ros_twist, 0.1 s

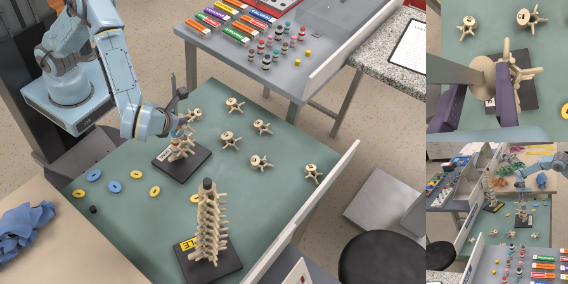R 601 0 195, 1 77 -64, 100 -1 0, 32. Base. Camera 1070 -514 967, -35 51 -78, 81 59 2

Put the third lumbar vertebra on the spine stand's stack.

twist: {linear: {x: -0.001, y: -0.003, z: -0.074}, angular: {x: -0.03, y: 0.01, z: -0.04}}
gripper: {position: 0.000}
cmd_vel: {linear: {x: 0.000, y: 0.000}, angular: {z: 0.00}}
